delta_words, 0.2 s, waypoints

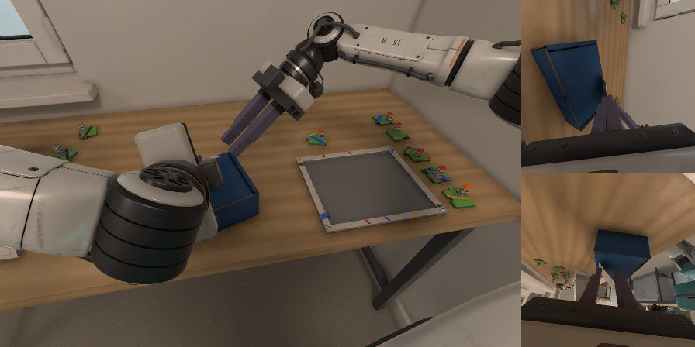R -56 314 392, -68 64 -35, 45 0 -89, 30. L -110 289 306, -14 55 82, -27 -82 51, 0. Base. Camera 441, 0 71 70, 100 0 0

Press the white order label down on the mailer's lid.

R left 8 down 2 near 5 L right 5 down 20 near 9 close 1 B500500500
